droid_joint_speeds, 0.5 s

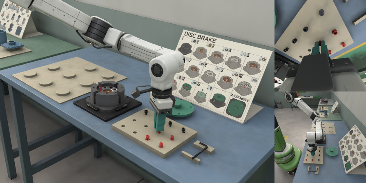R joints 19 57 81 67 -57 -85 -55, 613 -463 41, 0 0 -100, -50 -86 0, 10. Torso joints 565. Base. Camera -156 -1061 641, 66 61 -43, 69 -73 3

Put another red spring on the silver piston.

[-0.35, 0.13, 0.05, 0.55, -0.14, -0.29, -0.15, 1.00, 0.000, 0.000, 0.000, 0.000]
